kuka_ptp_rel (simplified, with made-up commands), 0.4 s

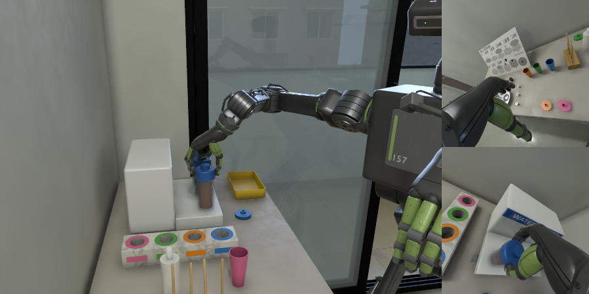R joints 133 94 -126 126 55 -90 78, 379 -466 162, -1 0 -100, 67 -74 -1, 52, tips 15 14 124, 23 80 125, 6 80 125, -9 40 59, -21 40 54. L joints 98 47 -71 121 72 -97 69, 449 157 277, 0 0 -100, -100 0 0, 96, tips 15 12 123, 21 -106 124, 4 -106 125, -13 -107 122, -28 -104 102. Torso joints 399. Base. Camera 925 315 553, -58 -75 -32, -79 61 0

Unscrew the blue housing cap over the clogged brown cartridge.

R: PTP_REL {A1 -9.35, A2 8.45, A3 13.01, A4 -7.80, A5 22.01, A6 20.35, A7 -57.00}
R: GRIP(36.5)
R: SET_ring({ring_x -0.9, ring_y 1.6, ring_z -1.7})
R: SET_little({little_x -0.4, little_y 1.2, little_z -1.9})
L: PTP_REL {A1 -0.03, A2 0.11, A3 0.03, A4 0.06, A5 0.01, A6 0.04, A7 -0.03}
